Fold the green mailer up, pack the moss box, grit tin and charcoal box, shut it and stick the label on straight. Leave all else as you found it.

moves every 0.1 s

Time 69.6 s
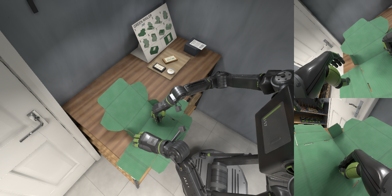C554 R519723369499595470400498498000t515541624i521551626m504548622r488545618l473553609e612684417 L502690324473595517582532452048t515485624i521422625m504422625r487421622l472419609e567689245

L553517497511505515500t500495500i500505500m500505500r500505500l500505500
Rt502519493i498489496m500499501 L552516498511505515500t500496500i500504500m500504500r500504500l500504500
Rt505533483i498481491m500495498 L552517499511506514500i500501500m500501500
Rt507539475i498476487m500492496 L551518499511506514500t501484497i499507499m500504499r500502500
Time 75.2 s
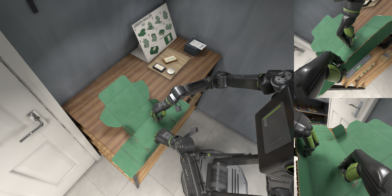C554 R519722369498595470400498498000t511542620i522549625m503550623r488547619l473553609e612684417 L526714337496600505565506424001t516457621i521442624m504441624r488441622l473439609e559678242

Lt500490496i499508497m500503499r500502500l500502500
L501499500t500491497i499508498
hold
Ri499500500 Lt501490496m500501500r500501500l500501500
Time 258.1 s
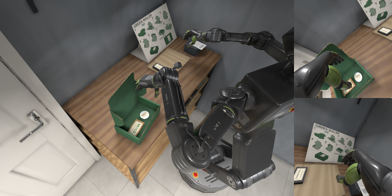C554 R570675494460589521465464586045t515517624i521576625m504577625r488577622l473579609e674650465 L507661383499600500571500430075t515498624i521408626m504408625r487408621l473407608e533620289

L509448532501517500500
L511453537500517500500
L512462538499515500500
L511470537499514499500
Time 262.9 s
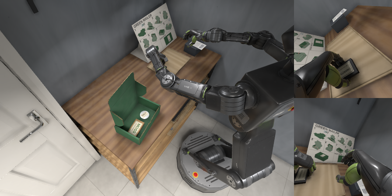C554 R570675494460589521465464586045t515517624i521576625m504577625r488577622l473579609e674649465 L530720486500600500438500422052t515489625i521422626m504422625r487423622l473423609e534667397

Lt500498500i500500499m500499500r501500500
Lt500490499i500501499m500498499r500501500
Lt501482498i500504499m500500499
Li499507499m500504499
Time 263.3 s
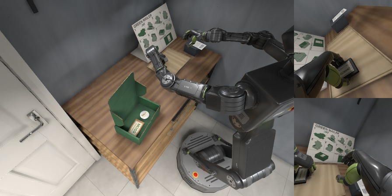C554 R570675494460589521465464586045t515517624i521576625m504577625r488577622l473579609e674649465 L530720486500600500438500422050t516486625i521421625m504420625r487421622l473423609e534667397

Lt500482497i499511499m500508499l500503500
hold
Li500511499r501503499
hold
hold
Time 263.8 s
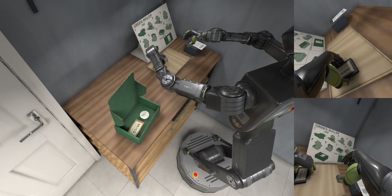C554 R570675494460589521465464586045t515517624i521576625m504577625r488577622l473579609e674649465 L530720486500600500438500422049t516486624i521422625m504422625r488422621l473426609e534667397

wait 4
Lt499482497r500502500
hold
L502498498
hold
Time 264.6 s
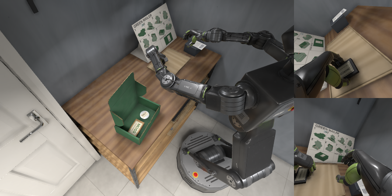C554 R570675494460589521465464586045t515517624i521576625m504577625r488577622l473579609e674649465 L531720486500600500438500422049t515487624i521422625m504422625r488422621l473426609e534667397

L502498498
hold
hold
L502489499
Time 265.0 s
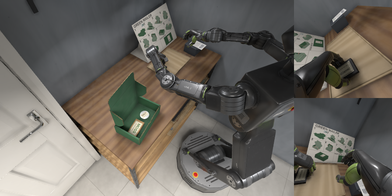C554 R570675494460589521465464586045t515517624i521576625m504577625r488577622l473579609e674649465 L531720485500600500438500422049t515487624i521422625m504422625r488422621l473426609e534667396

L502477499
L502462499
L502452499
L502448499e491477502
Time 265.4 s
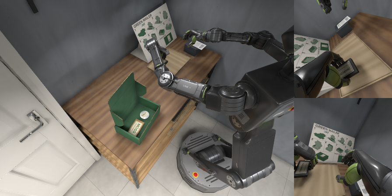C554 R570675494460589521465464586045t515517624i521576625m504577625r488577622l473579609e674649465 L531703485499600500438500422049t515487624i521422625m504422625r487422621l473426609e531663395

L502452497500498499500
L505469484500493499500
L507489469500488500500
L507500460500485500500
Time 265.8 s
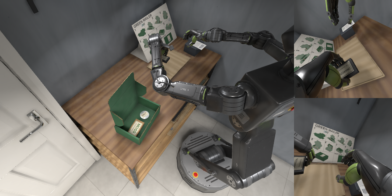C554 R570675494460589521465464586045t515517624i521576625m504577625r488577622l473579609e674649465 L532693476499600500449500414049t515487624i521422625m504422625r487422621l473426609e523661386

L507500453500484499500
L506499444500483499500
L503499439500483499500
L500499438499484499500
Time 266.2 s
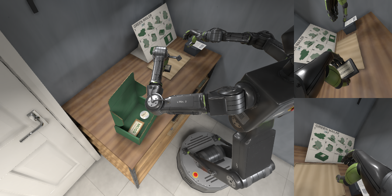C554 R570675494460589521465464586045t515517624i521576625m504577625r488577622l473579609e674649465 L533693452500600501473501404049t515487624i521422625m504422625r487422621l473426609e514664360

L497499439499485499500
L494499439500486500500
L491499440500486500500
L490498441499486500500
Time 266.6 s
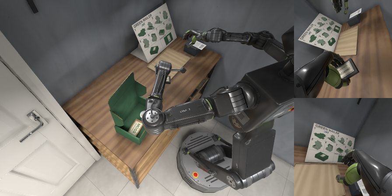C554 R570675494460589521465464586045t515517624i521576625m504577625r488577622l473579609e674650465 L529693426499600501494501400049t515487624i521422625m504422625r487422621l473426609e510650330

L489497443499487499500
L488497444500487500500e521416456
L486497443500487500500e531425463
L483497441500486500500t499482498i500509499e537437466
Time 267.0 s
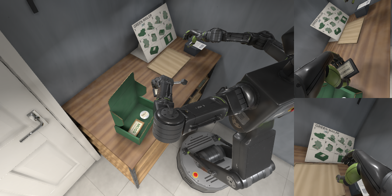C554 R570675494460589521465464586045t515517624i521576625m504577625r488577622l473579609e675650465 L524693401500600500513500401049t515487624i521422625m504422625r487422621l473426609e519614310

L482498440500485500500
L481498440500485500500
L479499441500484500500
L476499443500482500500
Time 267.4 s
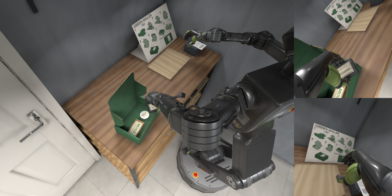C554 R570675494460589521465464586045t515517624i521576625m504577625r488577622l473579609e674650465 L515693376500600501537501407050t514487625i521422625m504422625r487422621l473426609e537596298

L474499446499481500500
L472499451499479500500
L470499461499476500500
L470500474500475500500
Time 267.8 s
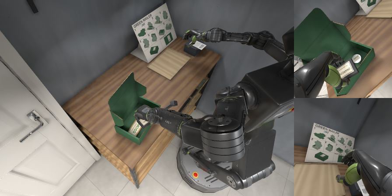C554 R570675494460589521465464586045t515517624i521576625m504577625r488577622l473579609e674650465 L501693357500600500566500424050t514487625i521422625m504422625r487422621l473426609e547594290

L472501489500474500500
L474501504499474499500
L480498511499480500500
L491497508499490501500
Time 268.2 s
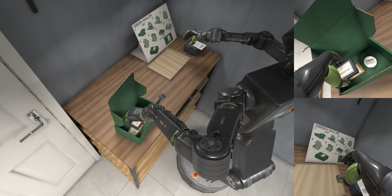C554 R569675494460589521465464586045t515517624i521576625m504577625r488577622l473579609e674650465 L491693358501600500586500450050t514487625i521422625m504422625r487422621l473426609e544608284

L499498503
hold
hold
L497510502
